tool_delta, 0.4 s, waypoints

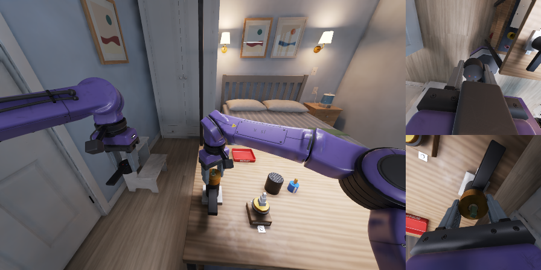R 38 385 363, 0 100 0, -85 0 -52, 56. L -235 291 317, 0 100 0, 100 0 -6, 41. Base. Camera 502, 0 50 87, 100 0 0

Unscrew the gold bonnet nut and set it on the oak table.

R501501500500500431490 L500500499500500500490 B500500500
